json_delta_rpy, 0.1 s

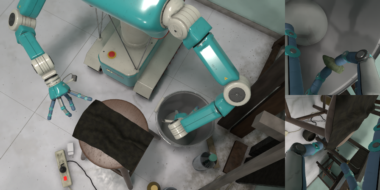R 567 33 489, 40 74 -54, 51 31 80, 52, tips 0 -33 123, 94 0 110, 0 32 123, -96 0 108. L 290 444 250, -51 0 -86, -32 -93 19, 13, tips 0 15 111, 87 0 116, 0 -12 110, -81 0 120. Camera 683 437 1586, -28 -16 -95, -50 86 0

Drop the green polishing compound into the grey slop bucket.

{"left": {"grip": 0.00, "index": {"index_x": -1.6, "index_y": 0.0, "index_z": 0.5}}}
